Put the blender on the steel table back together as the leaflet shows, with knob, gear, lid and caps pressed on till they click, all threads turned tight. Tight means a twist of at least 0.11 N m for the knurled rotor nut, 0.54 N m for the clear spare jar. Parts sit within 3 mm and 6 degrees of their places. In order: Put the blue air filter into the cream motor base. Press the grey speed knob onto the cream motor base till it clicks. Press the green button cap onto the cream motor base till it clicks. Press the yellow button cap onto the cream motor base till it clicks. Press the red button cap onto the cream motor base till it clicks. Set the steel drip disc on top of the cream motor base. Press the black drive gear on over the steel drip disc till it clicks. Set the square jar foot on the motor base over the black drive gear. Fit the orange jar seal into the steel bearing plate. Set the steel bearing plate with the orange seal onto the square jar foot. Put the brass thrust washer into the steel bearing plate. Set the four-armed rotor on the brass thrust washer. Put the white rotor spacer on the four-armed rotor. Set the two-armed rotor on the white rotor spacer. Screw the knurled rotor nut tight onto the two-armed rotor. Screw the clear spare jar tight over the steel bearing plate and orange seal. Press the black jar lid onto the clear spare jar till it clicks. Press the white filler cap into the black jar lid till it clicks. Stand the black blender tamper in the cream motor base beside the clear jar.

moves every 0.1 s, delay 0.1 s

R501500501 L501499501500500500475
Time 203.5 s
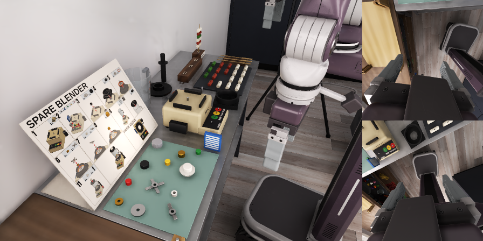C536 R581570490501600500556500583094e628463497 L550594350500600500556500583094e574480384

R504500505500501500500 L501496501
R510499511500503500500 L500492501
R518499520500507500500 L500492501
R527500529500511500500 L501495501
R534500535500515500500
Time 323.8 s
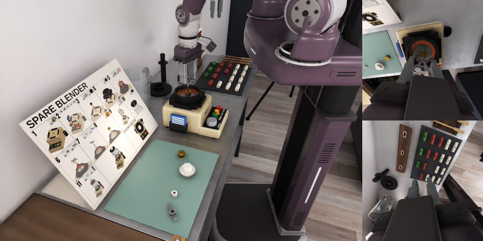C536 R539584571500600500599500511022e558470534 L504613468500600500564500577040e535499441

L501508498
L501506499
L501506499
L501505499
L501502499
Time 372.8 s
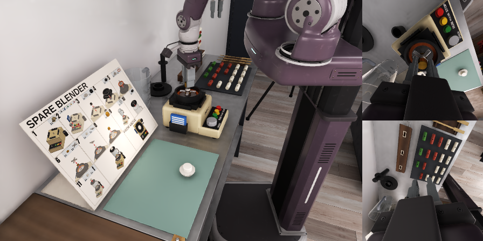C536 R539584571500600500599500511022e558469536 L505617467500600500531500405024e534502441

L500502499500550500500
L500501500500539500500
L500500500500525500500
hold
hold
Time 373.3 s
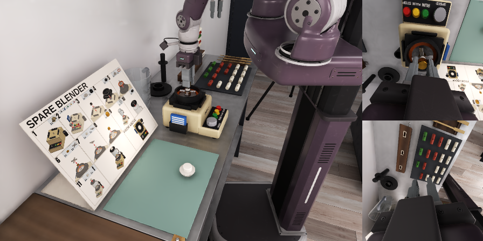C536 R539584571500600500599500511022e557469536 L505617467500600500457500410024e534502441

L500500499500501500500
hold
hold
L501500499500500500510
hold
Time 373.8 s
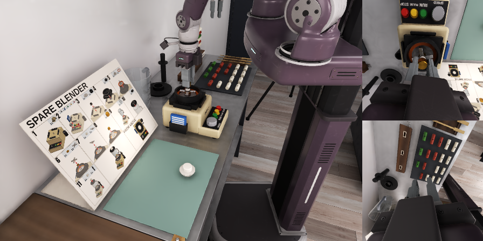C536 R539584571500600500599500511022e558469536 L505617467500600500452500412024e534502441

L500499499
hold
L501499499500494500500
L501499499500484500500
L501499499500472500500
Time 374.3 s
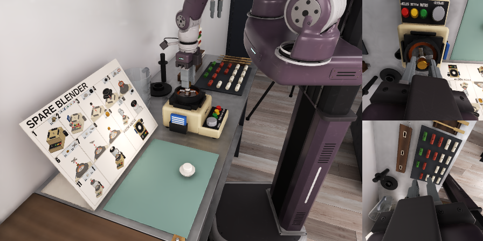C536 R539584571500600500599500511022e558469536 L505617467500600500455500411034e534502441

L501500499500459501500
L500500500500452501500
L501499499500450500500
L501499499500450500500
L501499499500450500500
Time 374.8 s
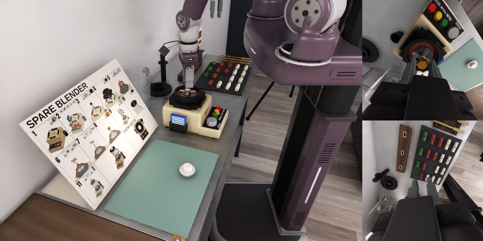C536 R539584571500600500599500511022e558469536 L505617467500600500529500404034e534501441

L501500499500450500500
L501500499499450500500
L501499499499450500500
L501499499500450500500
L501500499500450500500
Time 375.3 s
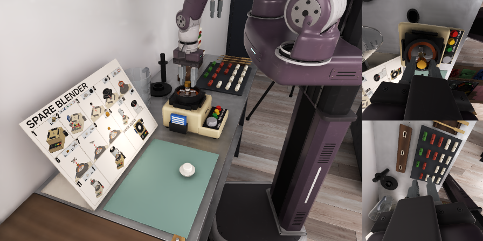C536 R539584571500600500599500511022e558469536 L505617467500600500595500467034e534501442

L500500499500450500500
L500499499500456501500
Re500500501 L501499499500466501500e503502498
L501499499500478500500
hold
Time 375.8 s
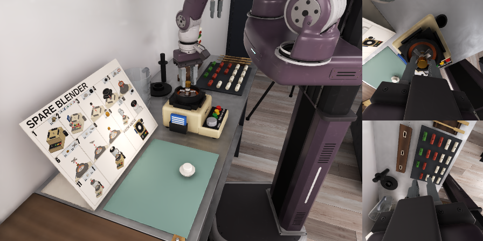C536 R539584571500600500599500511022e557469536 L505617467500600500587500549034e534501441

L501499499500498500467
hold
hold
hold
L500501499500505500500
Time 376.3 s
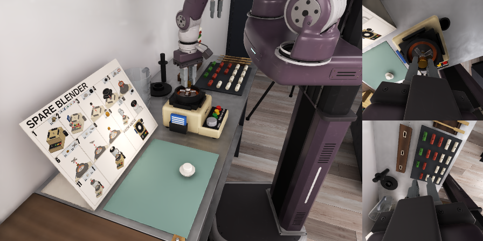C536 R539584571500600500599500511022e557469536 L505617467500600500583500556024e534502441

L500504499500515500500
L501505499500527500500
L501506499500539500500
L501506499500546500500
L501506499501547500500
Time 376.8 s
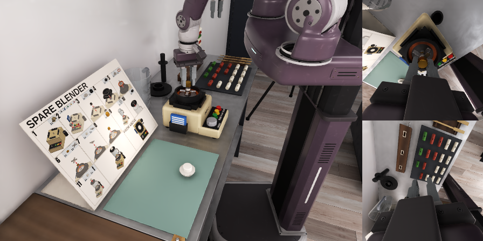C536 R539584570500600500599500511022e557469536 L505617467500600500598500521024e534502441

L501506499501548499500
L502506499500548499500
L502506499500548500500
L502506499500548500500
L503506499500543499500
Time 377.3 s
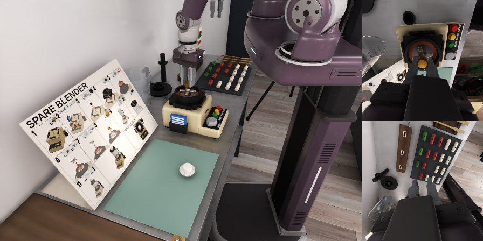C536 R539584571500600500599500511022e557469536 L504617467500600500578500437024e534502442

L503505499500533499500
L502505498500522500500
hold
hold
hold
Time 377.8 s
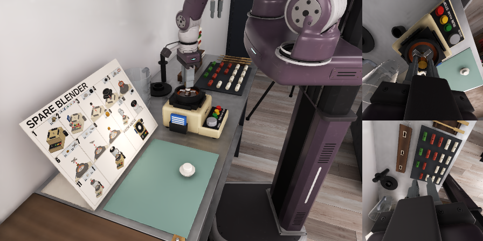C536 R539584571500600500599500511022e557469536 L504617467499600500538500407024e534502442

L502505498500513499500
L502505498500522499500
L502505498500516499500
L502505498500507500500
hold
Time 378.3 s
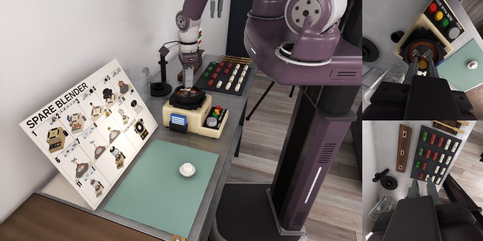C536 R539584571500600500599500511022e557469536 L504617467500600500519500402024e533502442

hold
L502503498
L502500497500500499510
L502500497500500499509
L501499499
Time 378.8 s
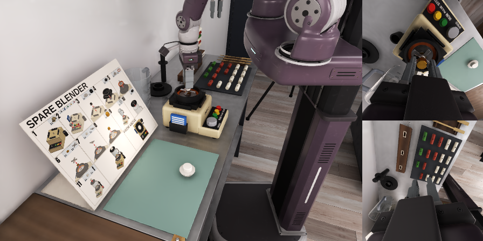C536 R539584571500600500599500511022e557469536 L505617467500600500518500402034e533502442

hold
hold
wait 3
R495501492500494500509 L501491499
R489504484501487500500 L502482496500498500500
R482506474501478500500 L505479481500491500500
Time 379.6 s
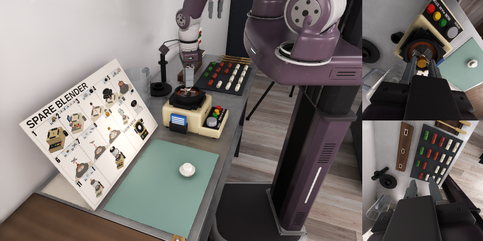C536 R537585569500600500598500518031e557469535 L505614467500600500518500402033e534500441

R476508467501471500500 L508481464500483500500
R473509462501467500500 L511485453500477500500e512480471
R472509462501466501500 L513488448499473500500e512483469
R472509463500466501500 L514489447499470500500e513484469
R473510464500466500500 L513490447499468500500e511484471
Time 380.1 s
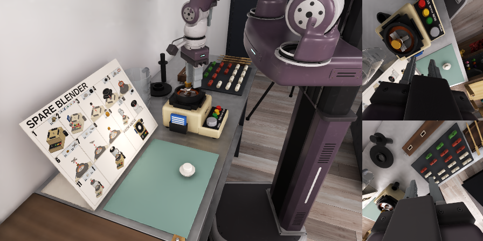C536 R524590551500600502574499568031e548470529 L510606446500600501554501416033e540490428

R473510463501466500500e486503494 L513490448499467499500e503482475
R472510462501466501500e490504490 L513490449499467499500e498480478
R471510462501465501500e491506488 L513491451499467499500e496481478
R471510462501465500500 L512491453499467500500e499485478
R470510461501466500500e486505489 L511491455498466500500e501487478
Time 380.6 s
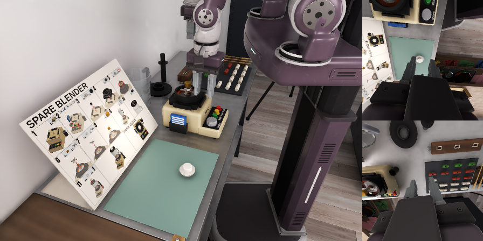C536 R509595531498600503518497598031e537474519 L516600419500600501593501462033e542479414

R470510461501466501500 L511492457498466499500e502489478
R470511460501466501500e488507486 L511492459499467499500e505492478
R469510459501466501500 L510492459499467500500e504491478
R468511457501466500500e488507486 L511492460499466500500e505493478
R467511456501466501500 L511492460499466499500e508494480
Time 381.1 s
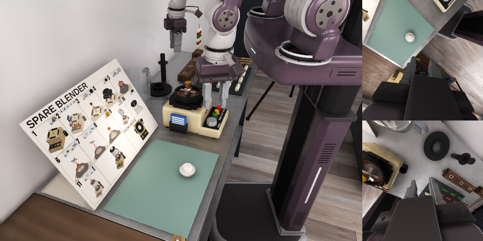C536 R494601512496600504461495592031e525480506 L521596398499600501598500518033e544473401

R467512456501466501500 L511493460499467499500
R467512456501467501500 L510492459499467499500
R468511458501470501500 L510491458499466499500
R471510462501473501500 L511491457499466499500
R479507472500480501500 L512491456498467500500
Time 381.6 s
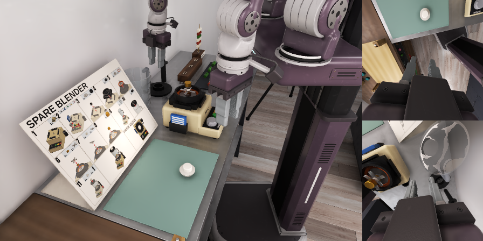C536 R474608487494600504413493548031e516491492 L527592374500600501564499577033e550471390

R486504482500487501500 L512491455498467499500
R494501492 L512490453499466499500
R498500498 L513489451499467499500
L513490452499469499500
R501499501 L512491455499473499500
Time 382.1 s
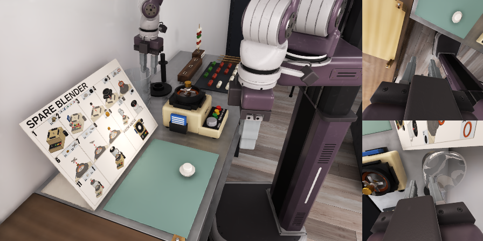C536 R469610480492600503406492533031e513496487 L533587349500600501508499600033e555471380

L509493466499480499500
L506495478499487500500
L503497490499494500500
hold
hold
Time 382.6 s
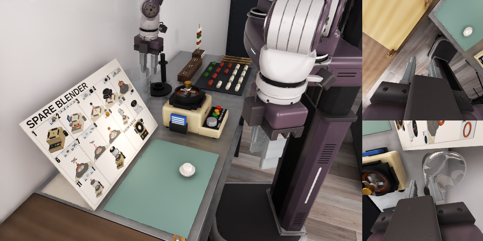C536 R469610480492600503406492534031e513496487 L536584335500600501481499598033e557472373

hold
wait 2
R501499502
R501499503 L501499503
hold
hold
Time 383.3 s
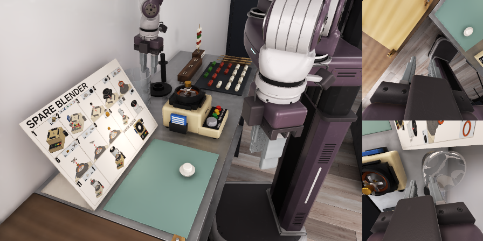C536 R469610480492600503406492534031e513496487 L536584336500600500481500598033e557472373

hold
R500506502
R500513503
R500519503
R499521502500499501500
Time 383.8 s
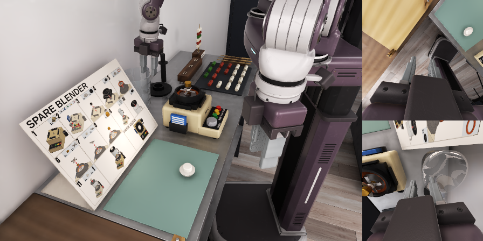C536 R469613481492600503406492534031e511498487 L536584336500600500481500598033e557472373

R500522502
R500521502
R500518502
R500513501
R500507501
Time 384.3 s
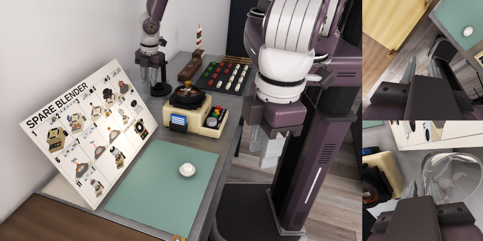C536 R468624481492600503406491533031e507507487 L536584336500600500481500598033e557472373

hold
hold
hold
R501499501500500500469
hold
hold
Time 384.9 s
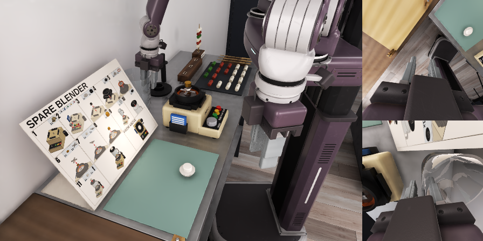C536 R468626482492600503406491533020e506509487 L536584336500600500481500598033e557472373

hold
R501495501
R502487501
R502475501500498500500
R505464500500495500500
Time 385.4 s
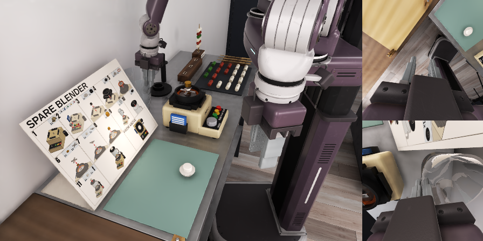C536 R468624482492600503406492533007e507507487 L536584336500600500481500598033e557472373

R506456500500493501500
R507453501500493500500
R507452501501493500500
R507452501501493500500
R507452501500493500500
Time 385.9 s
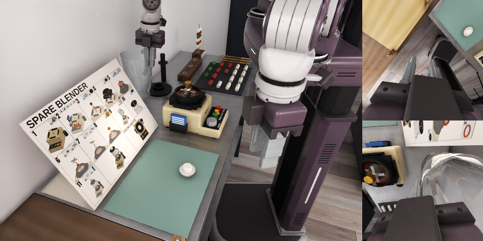C536 R470605481493600502403493523007e516490489 L536584336500600500481500598033e557472373

R507452501500493500500
R509455501500490500500
R513460500501485500500
R518471500501480500500
R524486500500474500500
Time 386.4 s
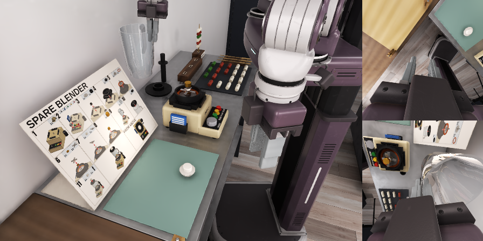C536 R475579481493600500400493503007e530475491 L536584336500600500481500598033e557472373

R527496500500470500500
R528499501501468500500
R528500500500468500500
R528500500500469500500
R528500500500469501500
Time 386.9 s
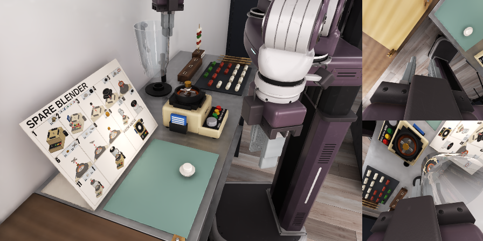C536 R489576481495600496414494449007e540469493 L536584336500600500481500598033e556472373

R528500500500469501500
R527500500499469501500
R527500500499469501500
R524500500499473502500
R519500500499479501500
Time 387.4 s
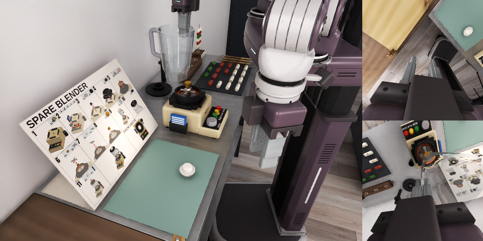C536 R504577480497600493458493410007e548466494 L536584336500600500481500598033e557472373

R512499501499487501500
R505499501
R501498501500499500500
hold
R501498501499500501500
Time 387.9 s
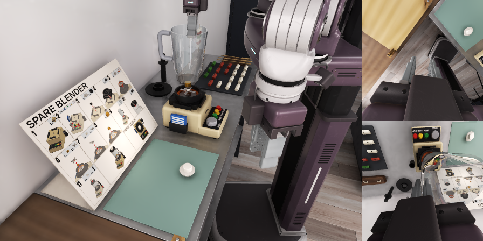C536 R509577480498600492478492403007e552465494 L536584336500600500481500598033e557472373

R501499501
hold
hold
R500505501
R500513501
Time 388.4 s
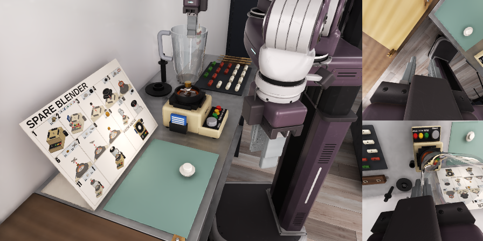C536 R509577480498600492478492403007e552465494 L536584336500600500481500598033e557472373

R500518501
R501520501499500500500
R500518501
R501516501
R501512501
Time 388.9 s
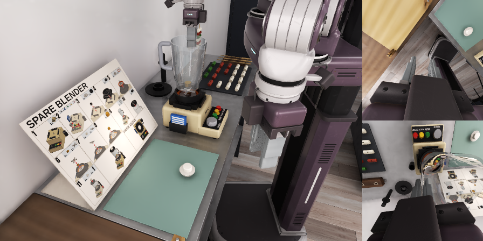C536 R509587480498600492478492403007e544470493 L536584336500600500481500598033e557472373

R501508501
R501506501
R501505501
hold
R501502501
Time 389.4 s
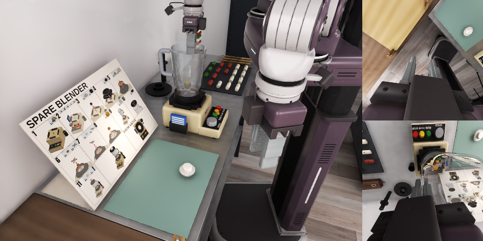C536 R509593480498600492478492403007e540473492 L536584336500600500481500598033e557472373

hold
hold
R505502499499510500500
R510502497499521500500
R514503493499533501500
R517503489498541500500
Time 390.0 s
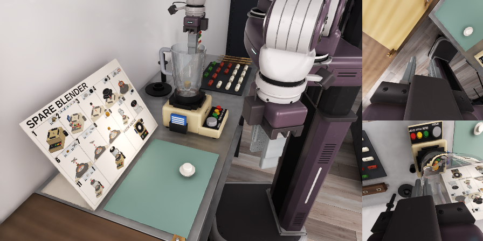C536 R510593480497600492468492406007e541472491 L536584336500600500481500598033e556472373

R515502487498539500500
R511502487498534500500
R509502486498532500500
R507502485498532500500e503503486
R505502483498531500500
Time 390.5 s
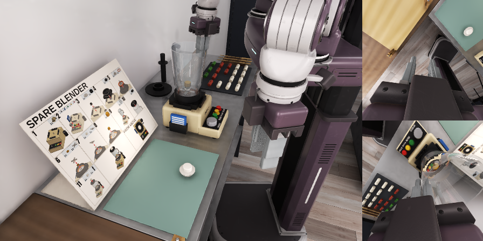C536 R518593474492600497413491452007e541469485 L536584336500600500481500598033e556472373

R504502482497532501500
R502502481496537501500
R499502478496543501500
R495502478496545501500
R492501479496545502500
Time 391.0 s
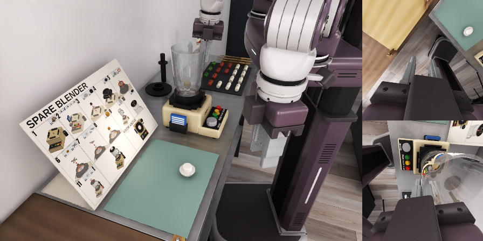C536 R519593465493600505402492519007e546472479 L536584336500600500481500598033e557472374

R488501482497546503500
R485501484497546503500
R482501488497546503500 L501499501
R480501491498546503500
R478501495499546503500
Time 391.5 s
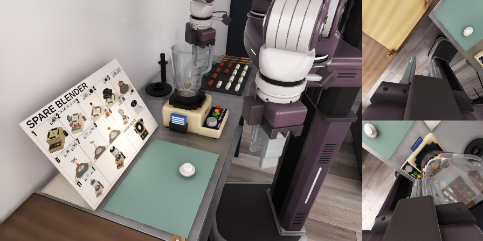C536 R513593456498600509452492587007e542476473 L536584336500600500481500598033e557472374

R478501499499546503500
R478500503500547504500
R479500507500547503500
R480500511500546503500
R482500514501546503500
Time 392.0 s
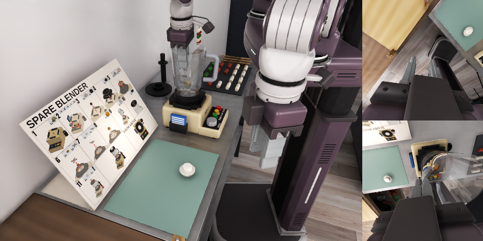C536 R501593455506600507538492592007e534481474 L536584336500600500481500598033e557472374

R485500518501546502500
R488500520502546502500
R492500522502546501500
R496500523502546501500
R500499524502546500500
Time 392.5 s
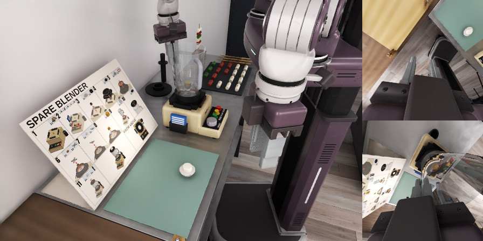C536 R493593463509600500595491529007e528482480 L536584336500600500481500598033e557472374

R504499523502546500500
R508499522502545500500
R510499521501544499500
R511499516501536499500
R509499510501525499500
